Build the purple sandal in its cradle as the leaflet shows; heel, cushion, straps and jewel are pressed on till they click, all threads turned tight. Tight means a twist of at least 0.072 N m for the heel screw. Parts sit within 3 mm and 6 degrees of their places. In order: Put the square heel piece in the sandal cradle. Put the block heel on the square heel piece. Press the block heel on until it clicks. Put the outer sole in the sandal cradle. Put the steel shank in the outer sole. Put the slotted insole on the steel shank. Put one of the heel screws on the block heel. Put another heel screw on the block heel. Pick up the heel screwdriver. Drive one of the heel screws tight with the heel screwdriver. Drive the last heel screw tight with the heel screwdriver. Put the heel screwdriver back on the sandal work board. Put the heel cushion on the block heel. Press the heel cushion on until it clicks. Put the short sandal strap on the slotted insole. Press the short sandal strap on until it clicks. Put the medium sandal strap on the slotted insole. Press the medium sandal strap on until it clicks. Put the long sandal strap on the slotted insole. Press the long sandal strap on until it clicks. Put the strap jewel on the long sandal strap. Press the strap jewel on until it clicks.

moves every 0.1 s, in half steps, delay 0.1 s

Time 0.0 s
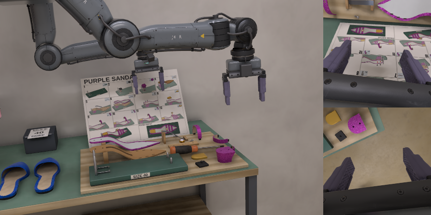C514 R563567514505600505600495500094e475511481 L486573599505600496401505490094e397529579

hold
B500499501
B499496505
B499493511
B498489516
B497485521
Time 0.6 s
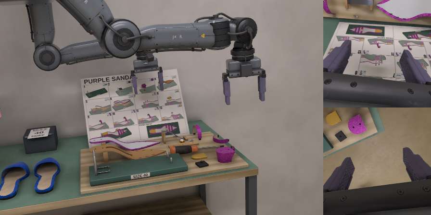C514 R563567515505600505600495501094e476511481 L485573599505600496401505488094e396529578

B497481526
B497478530
B496475535
B496472540
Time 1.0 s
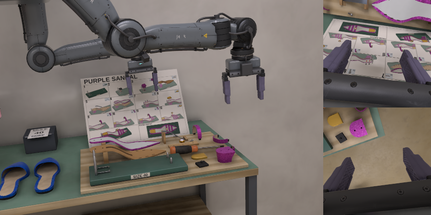C514 R564567520504600505599495509094e479511478 L479573597506600496402505481094e392529569

B495468545
B495465549
B495463553
B495460557
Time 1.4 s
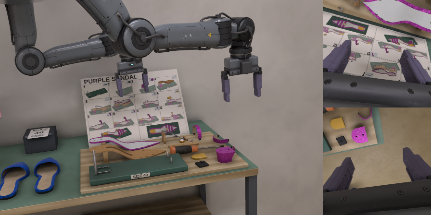C514 R564567528503600505597495523094e486511475 L469573593506600497406505467094e387529553

B495457561
B494454564
B494452567
B494450570
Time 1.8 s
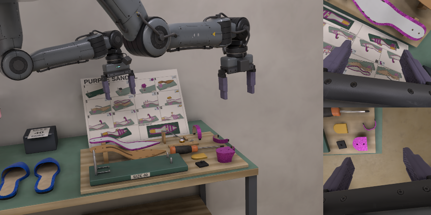C514 R562567539502600506591495540094e495511472 L457573585507600498413505450094e383529530

B494448573
B494446576
B494445577
B493444579
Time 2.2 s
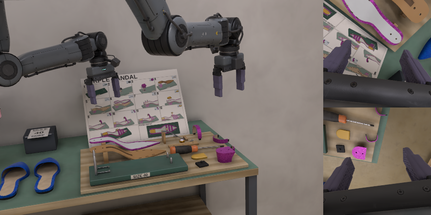C514 R557567551501600506580496560094e507511471 L444573572507600500427505432094e385529502

B493442581
B494441582
B494441583
B494441583
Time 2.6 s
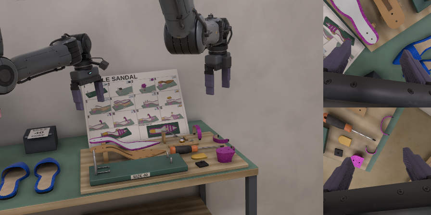C514 R548567562499600506562496578094e520511473 L434573555507600501446505416094e394529472

B493440584
B493440585
B494440584
B494441583
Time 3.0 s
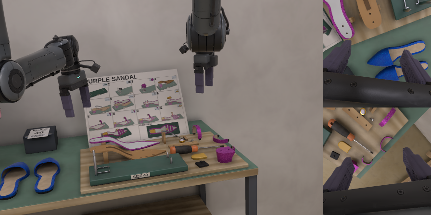C514 R537567572498600506540496592094e532510479 L428573535506600503470505405094e411529445

B494442581
B494443580
B494444579
B493445577
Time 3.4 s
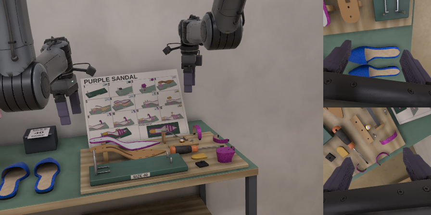C514 R523567578496600505515496599094e543511487 L428573515505600505495505400094e434529424

B493446575
B494448573
B495451569
B494453566
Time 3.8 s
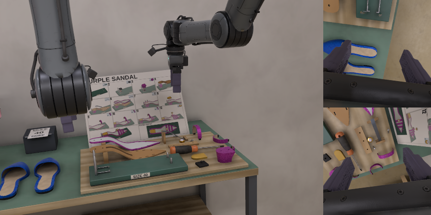C514 R510567581495600504492496600094e551511496 L432573497504600506518505402094e460529410

B494455563
B495458560
B495461556
B495463552
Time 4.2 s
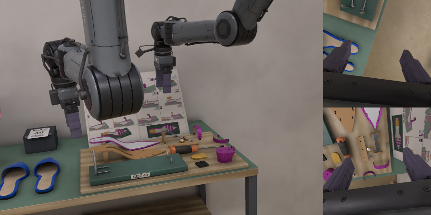C514 R499567581495600503472496596094e555511506 L439573483503600506538505407094e483529403

B495466547
B495469543
B496473539
B497476534
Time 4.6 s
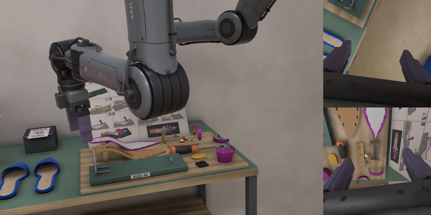C514 R490567579494600502458495591094e557511513 L446573474502600507551505414094e502529401

B497479529
B497483525
B497487520
B498490514
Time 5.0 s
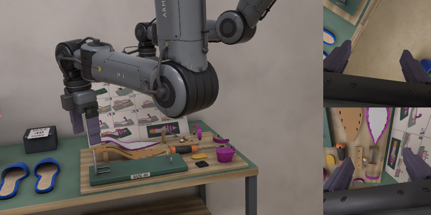C514 R485567577494600502450495586094e558511518 L450573468501600507559505419094e513529401

B499493509
hold
hold
hold
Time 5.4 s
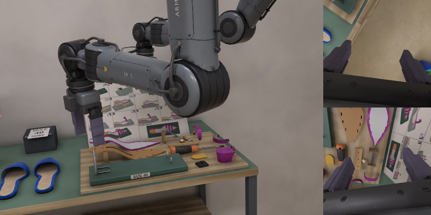C514 R483567577494600502447495585094e558511520 L452573466501600507561505421094e517529401

hold
hold
B503495509
B508486524
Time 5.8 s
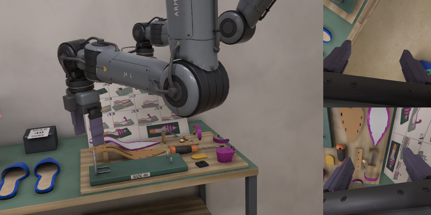C514 R483567577494600501447495585094e558511520 L452573466501600507562505421094e516529401

B513478539
B515475544
B513479537
B507488520
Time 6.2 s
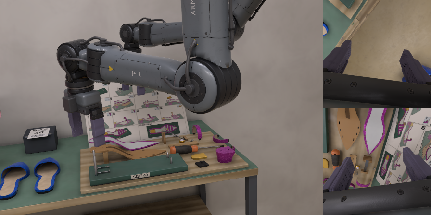C514 R470567577494600501438495578094e552511528 L452573464500600507570505429094e523529406

hold
hold
hold
hold
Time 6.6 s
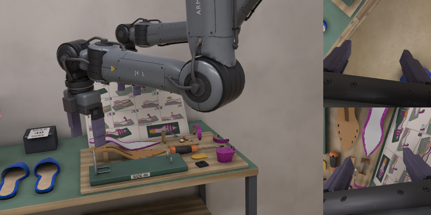C514 R468567577494600501436495577094e549511531 L452573463500600507572505430094e525529408

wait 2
R500506500e500506500 L500506500e500506500
R500520500e500520500 L500520500e500520500
R500538500e500534500 L500538500e500534500
R500548500e500540500 L500548500e503540501
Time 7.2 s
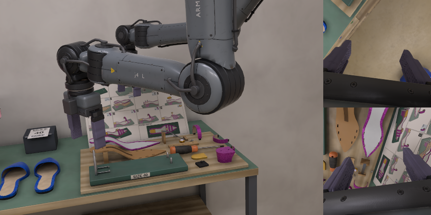C514 R468569577493600501436495577094e550512531 L452575463500600507572505430094e525530408

R500548500e500540500 L500548500e503540501
R500542500e500540500 L500542500e500540500
R500536500e500540500 L500536500e500540500
R500526500e500540500 L500526500e497540499
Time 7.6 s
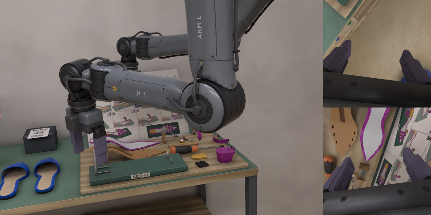C514 R468580577494600501436495577094e549521531 L452585463500600507572505430094e525539408

hold
hold
hold
hold
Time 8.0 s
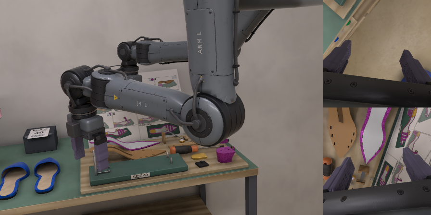C514 R468583577493600501436495577094e549527531 L452588463500600507571505430094e525545408

hold
hold
R501500502500498500500
R502500506503496501500
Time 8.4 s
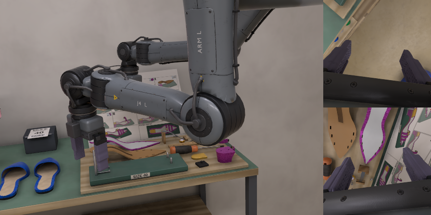C514 R468583577493600501436495577094e549526531 L452589463500600507572505430094e525544408

R502498515507492500500
R504496521510486501500
R505494527513480501500
R508494531515476502500
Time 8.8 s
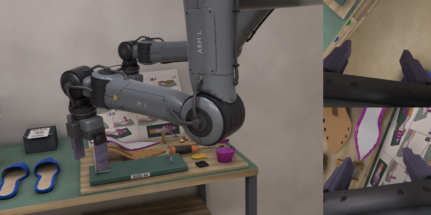C514 R468582581493600506430491571094e551527532 L452589463500600507572505430094e525544408

R507494533520472502500
R507490538522466501500e523510514
R507488541525462498500e525508513
R506488539528458496500e531508518
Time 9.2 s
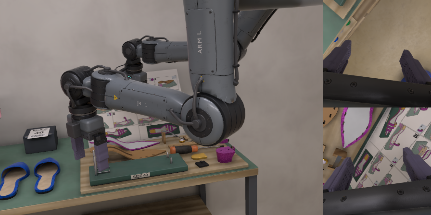C514 R470580589489598519415481549094e556529536 L452589463500600507572505430094e525545408

R509486540530452495500e537508524
R509484537532446491500e539508525
R507482533536442489500e542506525
R505484527536440486500e545506526
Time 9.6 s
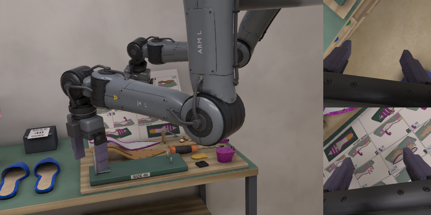C514 R472577597483591537403479508094e563530541 L452589464500600507572505430094e525545408

R507486519539436483500e549504528
R508488509539432480500e553504528
R507490500541428474500e554500530
R505492490543426470500e554496530
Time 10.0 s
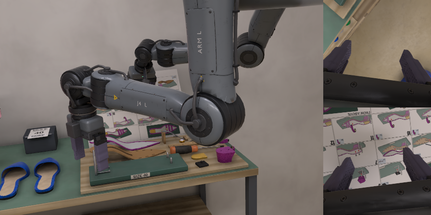C514 R473574600472581552411498455094e574531547 L452589463500600507572505430094e525545408

R501490483543424470500e551492529
R493486478545422469500e545488530
R488484474549420469500e540484534
R489482467551420468500e538482533
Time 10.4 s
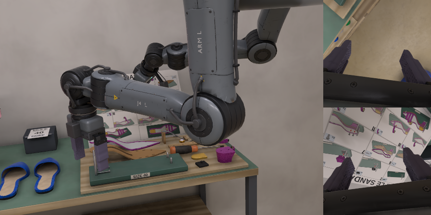C514 R473571596457570557455538419094e585529554 L452589463500600507572505430094e525544408

R493486459551422465500e535480532
R499494453551422465500e536478531
R506500449552422467500e538476530
R514506444552422467500e538474530
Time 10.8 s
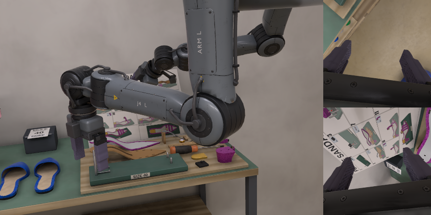C514 R472569587441562552518573434094e593525561 L452589463500600507572505430094e525545408

R521512439553424469500e537472529
R529516437553426469500e536470527
R535520435553426471500e538470526
R543524433549428473500e538470523
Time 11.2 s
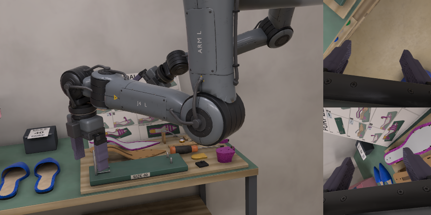C514 R477572573429559538561579491094e602519567 L452589463500600507572505430094e525544408

R550526433548430474500e537468521
R555526434545432478500
R562526437543434482500
R566524439540436484500
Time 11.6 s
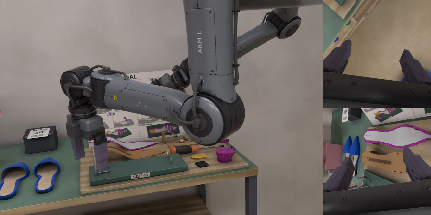C514 R489578558424562520562559552094e610512572 L452589463500600507572505430094e525544408

R567522441536438486500
R568518443534442490500
R569516444532444491500
R567514448529448493500
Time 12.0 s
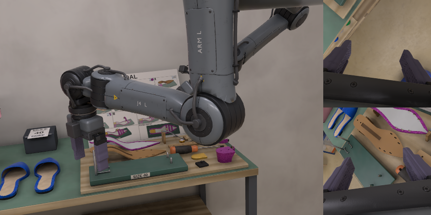C514 R504582545425566503533534588094e618504575 L452589463500600507572505430094e525544408

R564510452524452497500e523470509
R563508453521456496500
R558504461519460497500
R555504463516464499500
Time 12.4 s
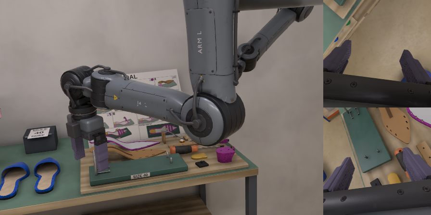C514 R519584534429569489500515599094e624498577 L452589463500600507572505430094e525545408

R550502466513468501500
R545500469511472502500e512480504
R537498476510476501500
R530498481508480502500
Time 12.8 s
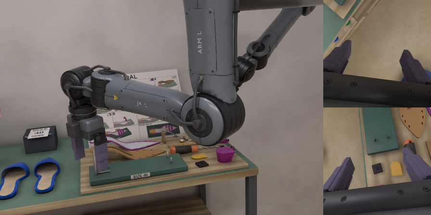C514 R529584527432570480476505597094e628493578 L452589463500600507572505430094e525545408

R526498481506484501500
R519498485506488501500
R512498493503492501500
R507500496500496500500
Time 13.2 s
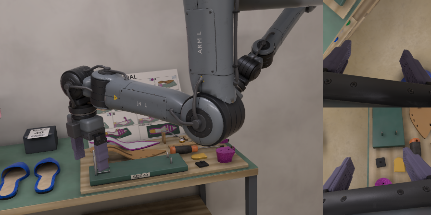C514 R534584523434571475465500594094e630491578 L452589463500600507572505430094e525545408

R502500499500498500500
hold
hold
R500504500500500500462
R500526500
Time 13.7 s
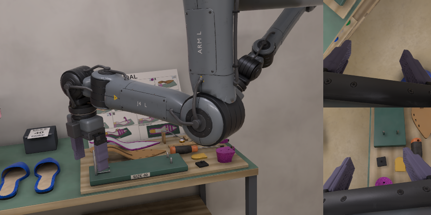C514 R535584523434571474464500593094e631490578 L452589463500600507572505430094e525545408

R500552500
R500568500
R500572500
R502564499
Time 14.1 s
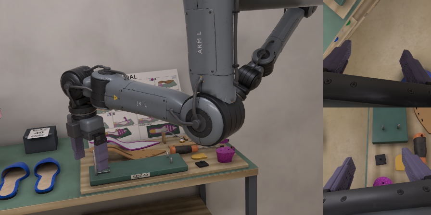C514 R535594523434571474464500593083e628496576 L452589463500600507572505430094e525545408

R502552499
R501530502
hold
hold
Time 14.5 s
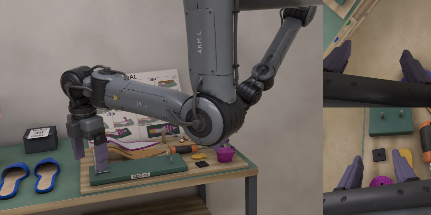C514 R535605523434571474464500593056e625503574 L452589463500600507572505430094e525545408

R500500500
R499502498500500500464
R491510496
R481520493e476520496
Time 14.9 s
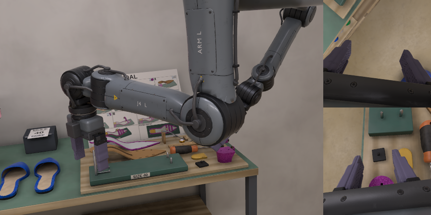C514 R535605523434571474464500593056e625503574 L452589463500600507572505430094e525545408

R475524490
R476524492502502499500
R479524492
R480522491
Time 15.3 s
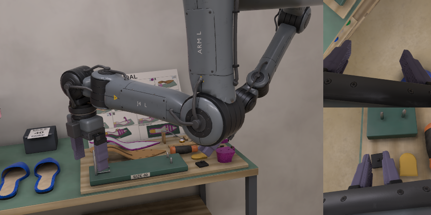C514 R530611521434571475465500594020e620508572 L452589463500600507572505430094e525545408

R484520494
R490516495
R496510498
hold
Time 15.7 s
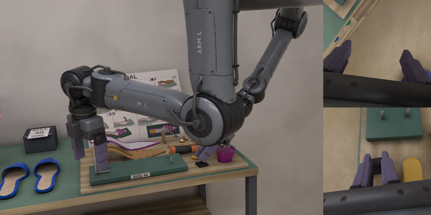C514 R527615520434571475465500594020e616512570 L452589463500600507572505430094e525545408

hold
hold
R500500500500500500495
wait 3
R500500500500500500495
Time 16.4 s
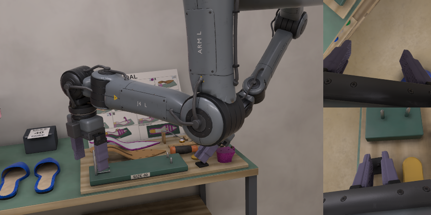C514 R527615520434571475465500594015e616513570 L452589463500600507572505430094e525545408

hold
R500500500500500500497
hold
R500500500500500500497
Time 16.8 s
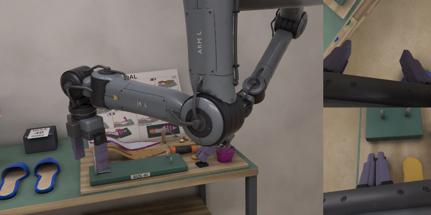C514 R527615520434571475465500594005e616513570 L452589463500600507572505430094e525545408

hold
hold
hold
hold
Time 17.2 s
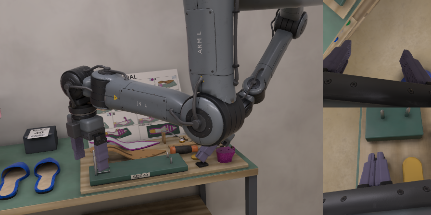C514 R527615520434571475465500594004e616513570 L452589463500600507572505430094e525545408

R500500500500500500505
hold
R494482499
R489452498
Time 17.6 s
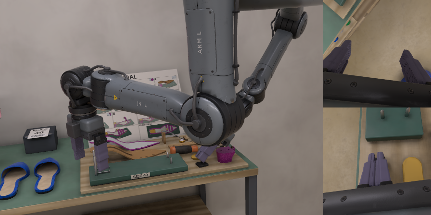C514 R527615520434571475465500594004e616513570 L452589463500600507572505430094e525545408

R468438499500502500500
R440440495500504500500
R420450487500504500500
R410458486500504500500
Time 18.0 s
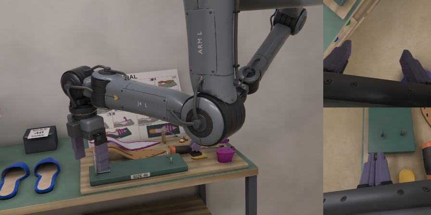C514 R519603519434571476466500594004e615509573 L452589464500600507572505430094e525545408

R407470488500504500500
R405478489500506500500
R404484487500506500500
R404492487500506500500
